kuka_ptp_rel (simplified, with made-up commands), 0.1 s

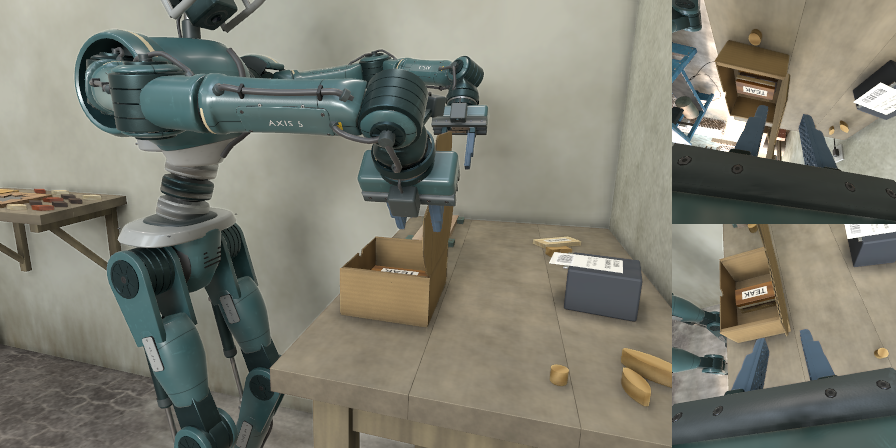R joints 82 39 -82 46 129 -86 -89, 594 -243 200, -4 72 -70, 100 5 0, 38. L joints 103 36 -107 72 -52 67 -59, 571 142 238, 3 -50 -87, 100 6 0, 38. Torso joints 466. Base. Camera 747 -858 346, -40 89 -23, 91 41 -1

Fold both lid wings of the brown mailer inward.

R: PTP_REL {A1 -0.35, A2 -0.14, A3 0.04, A4 0.30, A5 -0.09, A6 0.50, A7 0.11}
L: PTP_REL {A1 -0.44, A2 -0.37, A3 -0.05, A4 -0.04, A5 -0.17, A6 -0.53, A7 0.12}
